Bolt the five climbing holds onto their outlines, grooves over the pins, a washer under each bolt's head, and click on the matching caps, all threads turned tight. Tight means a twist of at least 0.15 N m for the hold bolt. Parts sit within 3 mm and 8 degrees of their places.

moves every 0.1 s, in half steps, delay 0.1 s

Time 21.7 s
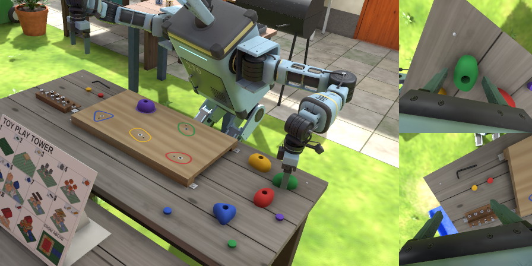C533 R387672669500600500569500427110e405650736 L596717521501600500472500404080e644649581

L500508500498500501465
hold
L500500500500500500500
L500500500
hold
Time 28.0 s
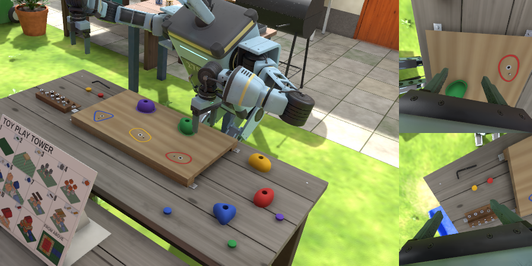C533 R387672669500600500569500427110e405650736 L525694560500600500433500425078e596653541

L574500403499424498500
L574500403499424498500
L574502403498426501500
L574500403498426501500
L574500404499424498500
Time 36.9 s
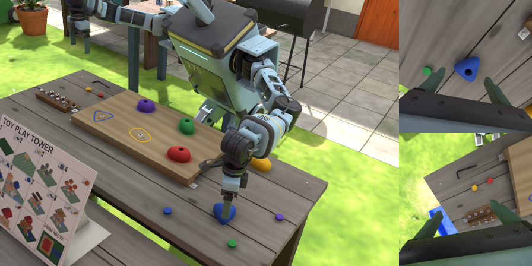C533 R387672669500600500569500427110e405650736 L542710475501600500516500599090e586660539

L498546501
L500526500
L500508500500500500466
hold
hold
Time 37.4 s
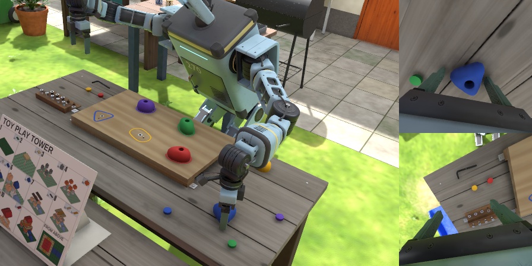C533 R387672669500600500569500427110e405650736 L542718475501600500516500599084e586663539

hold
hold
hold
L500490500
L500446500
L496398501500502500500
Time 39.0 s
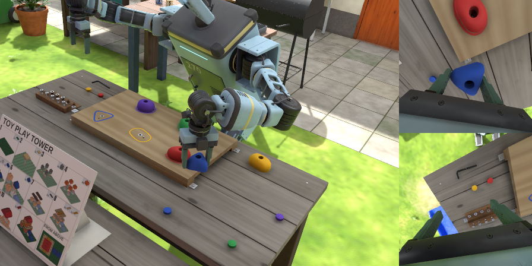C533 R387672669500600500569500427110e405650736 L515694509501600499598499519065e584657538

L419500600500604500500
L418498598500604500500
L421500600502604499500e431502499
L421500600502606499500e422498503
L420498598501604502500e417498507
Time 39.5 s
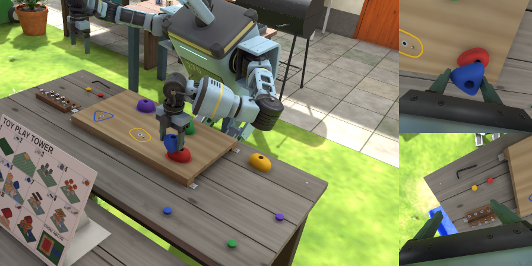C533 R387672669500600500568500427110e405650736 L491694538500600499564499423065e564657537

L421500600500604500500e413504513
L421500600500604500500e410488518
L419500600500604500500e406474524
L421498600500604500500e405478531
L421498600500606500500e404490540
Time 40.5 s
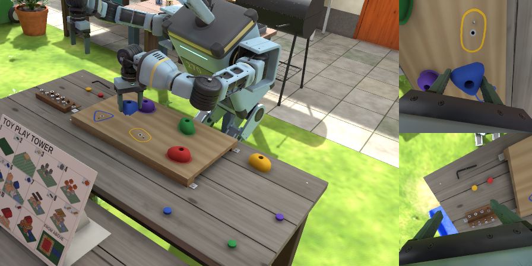C533 R387672669500600500569500427110e405650736 L449695592500600499405500469065e514652559

L485500521501522502500
hold
hold
hold
hold
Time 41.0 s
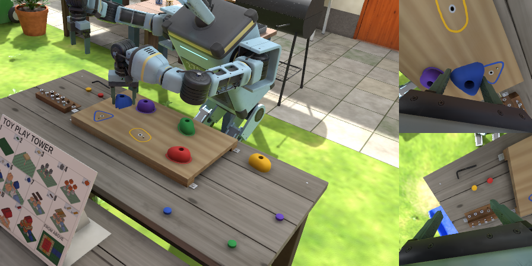C533 R387672668500600500569500427110e405650736 L445695597500600500401500486065e512652561

L468512495
L437526492
L422536494
L426536492
L442536495498500501500
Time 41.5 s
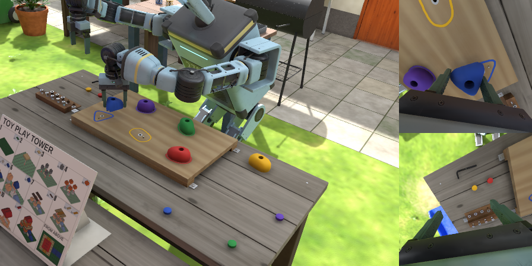C533 R387672669500600500568500427110e405650736 L432700596501600500401501486065e503655571

L462536496
L480532497
L492526497
L497514499
L500504500
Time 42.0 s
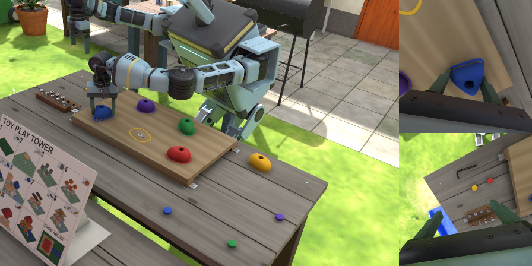C533 R387672669500600500569500427110e405650736 L425708595500600499401500487066e500658577

hold
hold
L500502500
L500500500
hold
L500500500500500500521
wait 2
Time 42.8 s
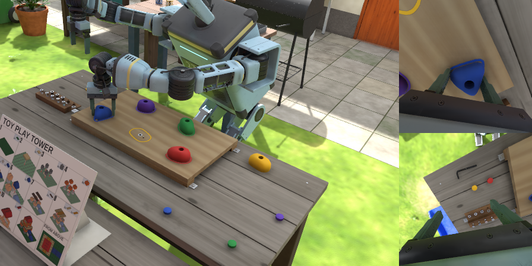C533 R387672669500600500569500427110e405650736 L425708595500600499401500486080e500658577

hold
L500492500
L502460499
L507428497500500500493e503456492
L534432487500496500500
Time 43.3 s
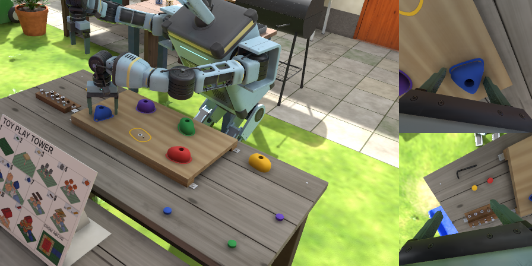C533 R387672669500600500569500427110e405650736 L426703595500600499401500486086e500653576

L565456475500492500500
L595480463502490499500
L610494457502488499500
L618502456500486500500e599510412
L618502456499486498500e603506423
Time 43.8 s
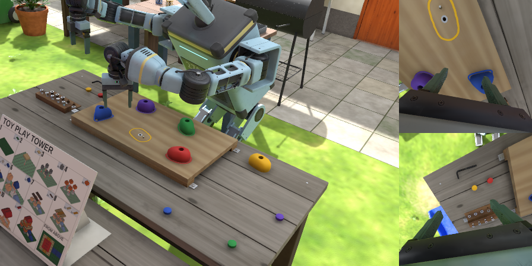C533 R387672669500600500569500427110e405650736 L444694588500600499402499479079e514653559

L621502457501488497500e602508437
L618500456501488497500e606508446
L618502456501486497500e612508452
L618502456501486497500e618506461
L618502456501486497500
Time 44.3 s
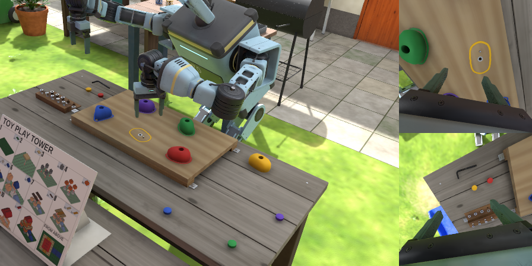C533 R387673669500600500569500427110e405650736 L478694575500600499406499466079e549654540

L618502456500486500500
L618502456500486500500
L618500456501488497500
L618500456501488497500
L616502457499486498500
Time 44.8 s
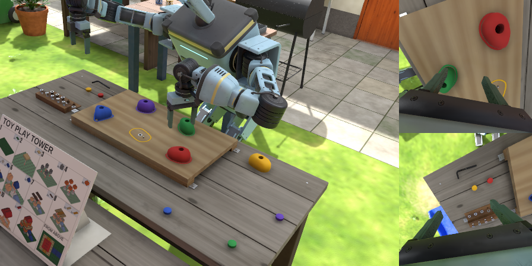C533 R387672669500600500569500427110e405649737 L509694563500600500411500455079e584655538

L616500457500486500500
L616500457500488500500
L616500455499488498500
L614500456499486498500
L614500456500486500500e608484580
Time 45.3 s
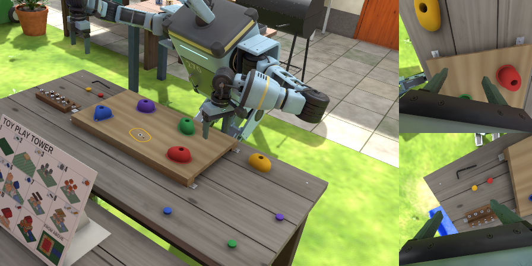C533 R387672669500600500569500427110e405649737 L540694551500600499417500445079e620651553

L616500457500486500500e595490585
L616498457500486500500
L614500456499488498500
L610512457499490498500
L604526459499490498500
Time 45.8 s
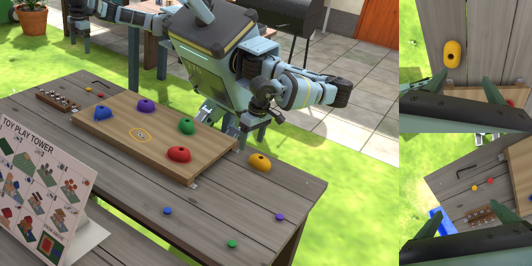C533 R387672669500600500569500427110e405650736 L571695539500600500424500435079e641648575

L597548462e534494560
L584564467e524504544
L550546480500498500500e511502523
hold
L500500500
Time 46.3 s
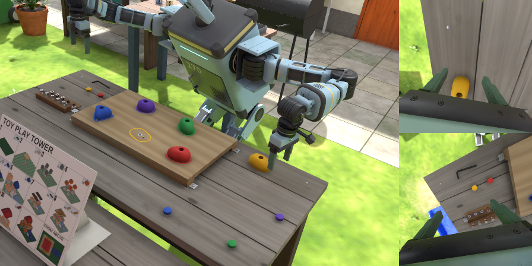C533 R387672669500600500569500427110e405650736 L591706531500600500427500432079e646647585

hold
L495500504
L471500531
L443500557500498500500
L436506566e492504486
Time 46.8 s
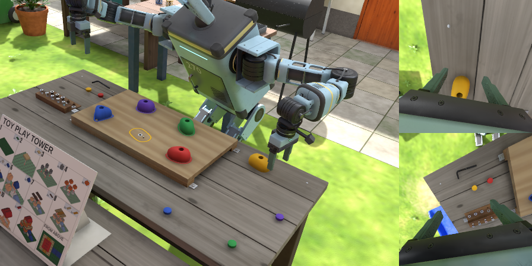C533 R387672669500600500569500427110e405650736 L587706535500600500427500432079e646647584

L443514559500498500500e494504485
L467530536e496502489
L488546513e496502491
L498548501
L502542499
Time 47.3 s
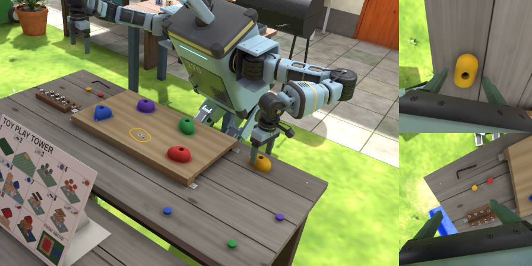C533 R387672669500600500569500427110e405649736 L577713545501600499428500431079e644647581

L502524499
L500508500500500500466
hold
hold
hold
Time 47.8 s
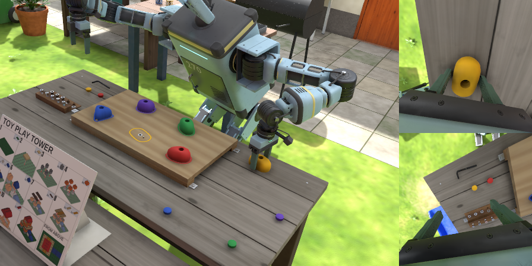C533 R387672669500600500569500427110e405650736 L577718545501600500428500431057e644647581

hold
hold
L500490500
L500448500
L497404499500498500500e506504510
L486392503500486500500e495508493
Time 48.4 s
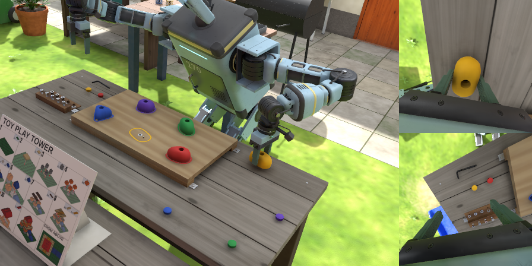C533 R387672669500600500569500427110e405650736 L577707545500600499428500430054e645647582

L469410508500472500500
L442446510500450500500
L422478513500432500500
L411494515502424499500
L408498517501422502500
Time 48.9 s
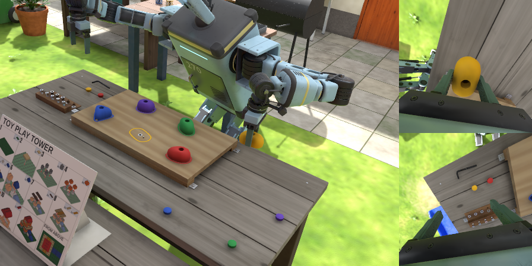C533 R387672669500600500569500427110e405650736 L561694548501600499469500405054e635649567

L408500517501420502500
L408500517500418500500
L405500515500416500500
L403500516500414500500e401512433
L402500519501412502500
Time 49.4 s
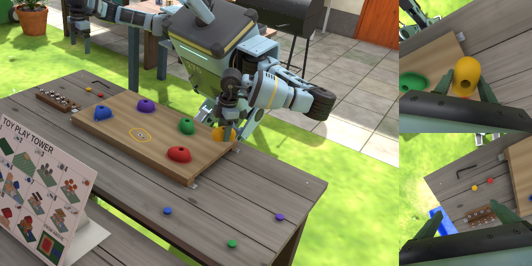C533 R387672669500600500569500427110e405650736 L536695553501600500543499410054e611653547

L400498518499410503500
L396500519500408500500
L391500519500404500500
L388500520501402502500
L386498521499400503500
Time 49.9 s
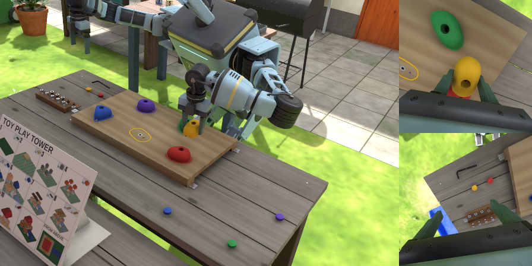C533 R387672669500600500569500427110e405650736 L507695558500600500596500473054e580656537

L386498521498398501500e383494496
L386500521500398500500e386490506
L385500519501400502500
L403500516501416502500
L448498510498452501500
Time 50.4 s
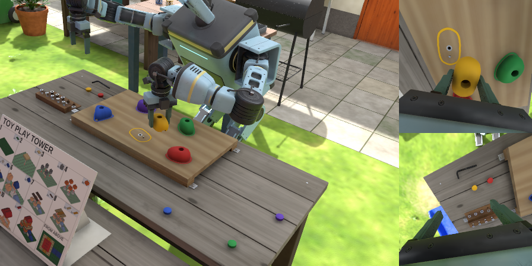C533 R387673669500600500569500427110e405649736 L478694564500600500582500558054e550655540

L486498501
L501498497501498502500
hold
L490508502
L464530506
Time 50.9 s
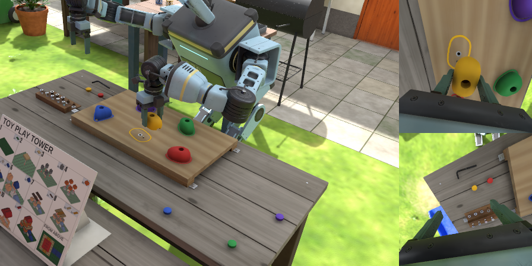C533 R387672669500600500569500427110e405649736 L475695564500600500577501563054e547655540

L447548508
L453552506
L467544504
L486534503
L496524501
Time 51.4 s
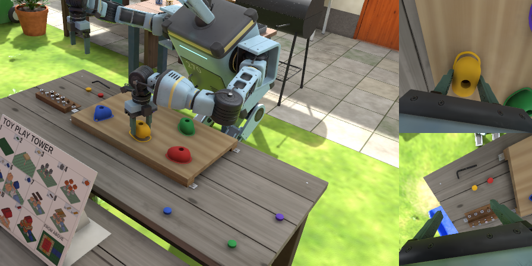C533 R387672669500600500569500427110e405650736 L465706566500600499578500563054e539660544

L500512500
hold
hold
R470520527500502500460e508498525
R437540554500504500460e514500548 L502500499
R422548569500506500460 Le501492497
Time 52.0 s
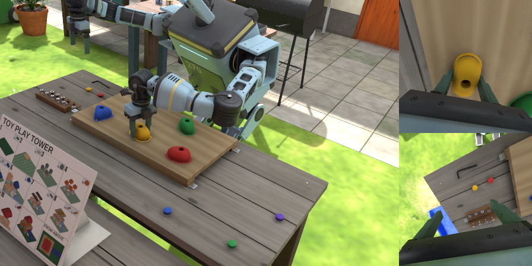C533 R385674670500600500568500427108e405649738 L465708566500600499578501563054e539661544

R424546568500506500460 L500500500500500500522
R427546565498506501460
R427548567500506500461 L502496499
R425546568501504502500 L502458499
R430544562501504502500 L508422499500504500486
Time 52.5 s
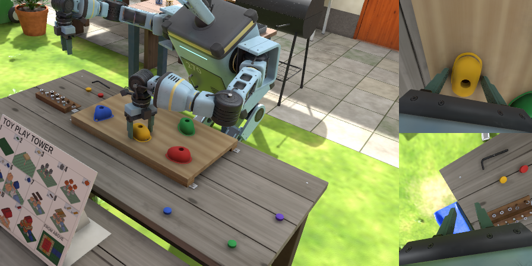C533 R363688690501600500564499423029e410652749 L466707566500600500578501563076e539659543

R455528539 L538422494500526500500
L576444485499552498500
R502498499 L607464478500570500500
L621474474500580500500e617486476
L625478475500584500500
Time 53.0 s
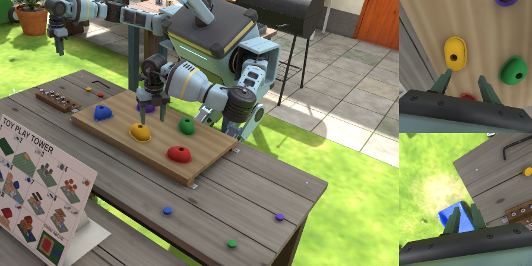C533 R355693697500600500563500422026e410653750 L480692563499600499594501535062e551654539

L626478477499586498500
L628482476499586498500
L627480474501586497500
L628478476501586497500
L620480477499580498500
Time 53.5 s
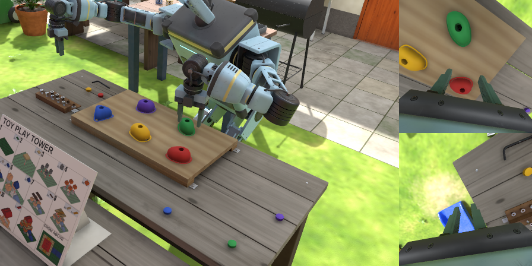C533 R355693697500600500563500422026e410653750 L516685555499600499587500451062e593652540

L576488485499550498500
L528496495501520497500
hold
hold
hold
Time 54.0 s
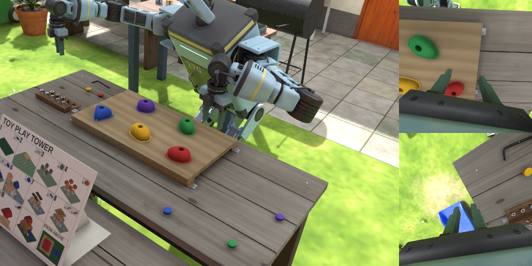C533 R355693697500600500563500422026e410653750 L530683553500600500568499427062e603651543

hold
hold
L499500498
hold
L502500499
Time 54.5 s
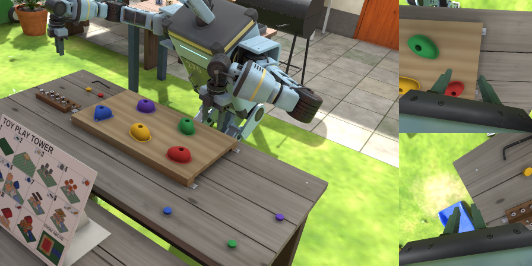C533 R355693697500600500563500422026e410652750 L530683553500600500568499427062e603651543

hold
hold
B500502504
B500508516
B498516533
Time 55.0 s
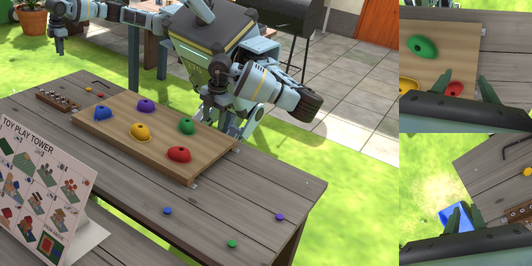C533 R356693694500600500564500423026e410652747 L533683552501600499570499428062e606651543

B497524548
B496528558
B496530560
B496528556
B497523546
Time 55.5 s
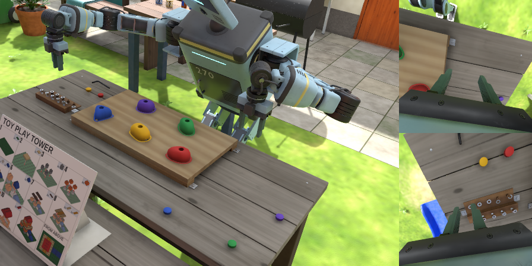C533 R367693652500600500577500436026e410653718 L567683544500600500581499442062e636651549

B498515532
B499507515
hold
hold
hold
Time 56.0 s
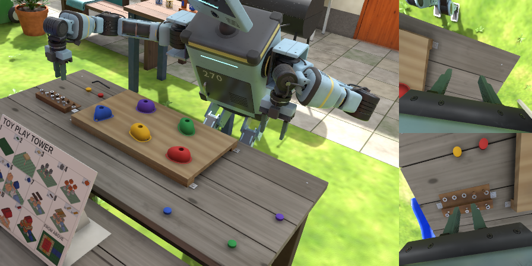C533 R374693635500600500582500442026e412652700 L581683543500600500586499449062e654651554

hold
hold
hold
hold
R509546484
R517590467
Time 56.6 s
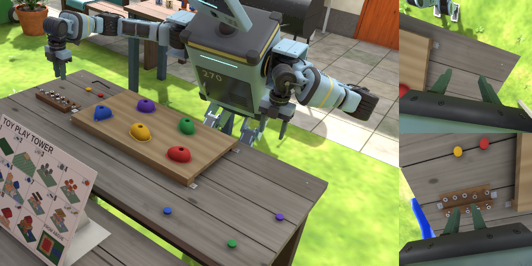C533 R374693635500600500582500442026e412652700 L581683543500600500586499449062e654651554

R518596463500502500500
R514574471
R510548481
R506530489
R502514495
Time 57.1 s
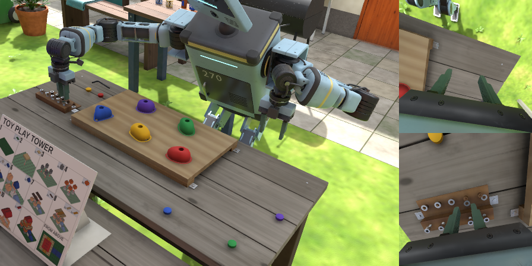C533 R378713627500600500581500442026e412659696 L581683543500600500586499449062e654651554

hold
hold
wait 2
R500508500
R500518500
R500524500
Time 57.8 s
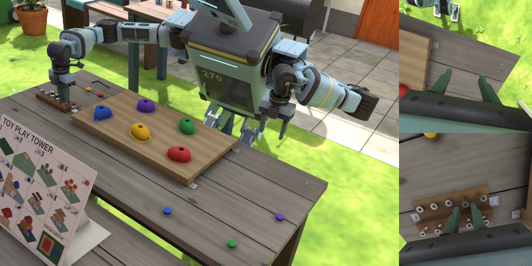C533 R378715627500600500581500442026e412659696 L581683543500600500586499449062e654651554

R500522500
R500512500
hold
R500502500500500500486
hold
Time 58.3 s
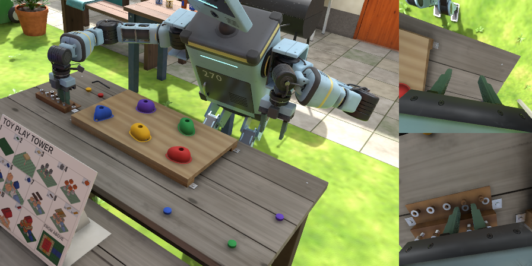C533 R378719627500600500581500442026e412660696 L581683543500600500586499449062e654651554

hold
hold
hold
hold
R500462500
R505422496
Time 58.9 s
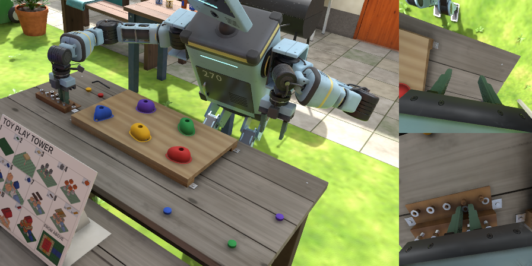C533 R378718627500600500581500442014e412660696 L581683543500600500586499449062e654651554

R530402478e498468494
R559410458e496472480
R577418444
R586432439
R592454434
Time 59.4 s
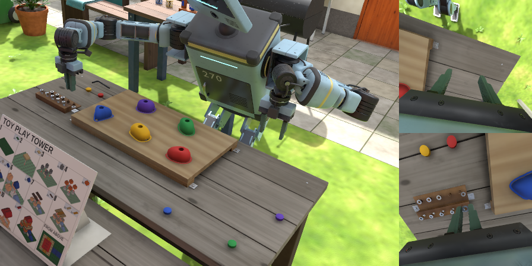C533 R391695617499600499581500442014e411654692 L581683543500600500586499449062e654652554

R599474429
R604490425
R606498424e507500429
R606502424e511496423
R606500424
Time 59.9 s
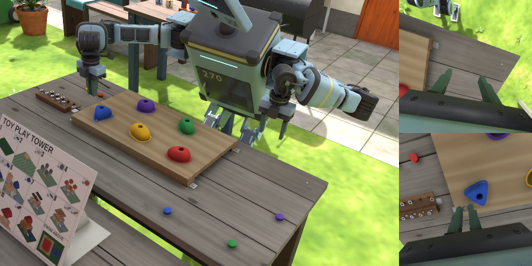C533 R418690598500600500581500442014e411653675 L581683543501600500586499449062e654652554

R608500424
R606500424
R606500424e537498408
R606500424e544480408
R606500424e549470412
